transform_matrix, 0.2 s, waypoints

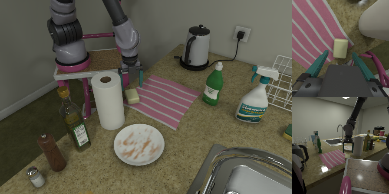R 466 191 85, 0 0 -100, 12 -99 0, 80. Camera 1235 130 683, -74 13 -66, 17 99 0
matrix: 0.993 0.118 -0.002 0.466 0.118 -0.993 0.000 0.191 -0.002 0.000 -1.000 0.085; gripper: 0.080

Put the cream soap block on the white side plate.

matrix: 0.993 0.118 0.000 0.466 0.118 -0.993 0.001 0.191 0.000 -0.001 -1.000 0.085
